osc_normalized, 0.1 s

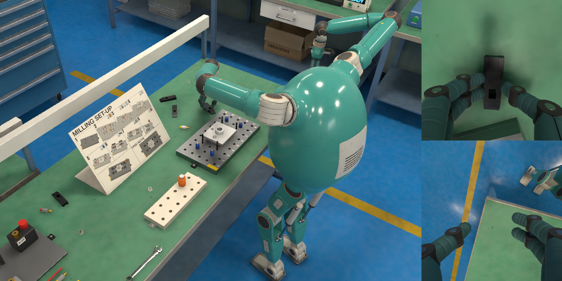R 289 -398 159, 1 0 -100, -54 84 0, 56, tips 0 -37 145, 12 35 147, -12 35 146. L 548 84 18, 1 5 -100, -21 -98 -5, 20, tips 0 20 145, 12 -17 146, -12 -17 146. Base. Camera -756 1223 1311, 56 -50 -66, -66 -75 1

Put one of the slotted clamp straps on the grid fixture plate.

[0.000, 0.000, 0.000, 0.000, 0.000, 0.000, 0.11, 0.000, 0.000, 0.000, 0.000, 0.000, 0.000, 0.000, 0.000, 0.000, 0.000, 0.000, 0.074, 0.000, 0.000, 0.000, 0.92, 0.000, 0.000, 0.000, 0.000, 0.000, 0.000, 0.000, 0.000, 0.000, 0.000, 0.000, 0.000]
